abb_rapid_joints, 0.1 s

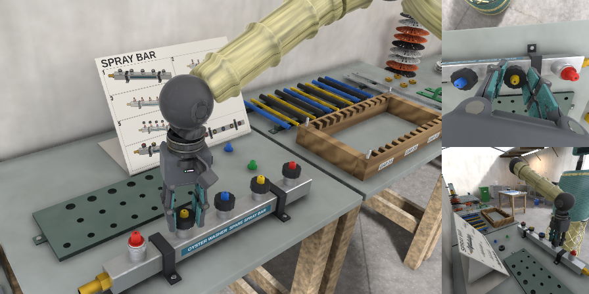R joints 115 15 62 103 -68 -65 -70, 671 102 108, 0 0 -100, 54 84 0, 40. Torso joints 635. Base. Camera 273 530 613, 52 -68 -52, -77 -63 6
MoveAbsJ [115.5,14.6,61.7,102.6,-68.2,-65.3,-70.5], vmax, fine, tool0;
g_MoveTo 39.9;
Set_torso [634.6];
Set_base [0.0,0.0,0.0];

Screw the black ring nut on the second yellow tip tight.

MoveAbsJ [118.5,13.1,58.2,102.7,-65.2,-62.5,-44.4], vmax, fine, tool0;
g_MoveTo 27.5;
